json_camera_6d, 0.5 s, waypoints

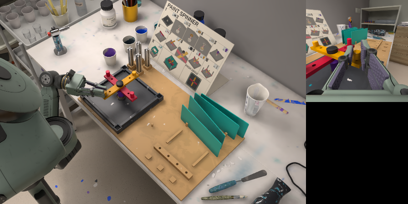R -221 -49 1360, 96 22 -17, -28 77 -57, 16. Camera 1195, -1 -61 -80
{"arm": {"position": [-0.221, -0.049, 1.360], "rotation": [-0.006, -0.599, -0.801, -0.282, 0.770, -0.573], "gripper": 0.016}}

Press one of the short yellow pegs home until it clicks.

{"arm": {"position": [-0.221, -0.048, 1.362], "rotation": [-0.006, -0.598, -0.801, -0.281, 0.770, -0.573], "gripper": 0.027}}
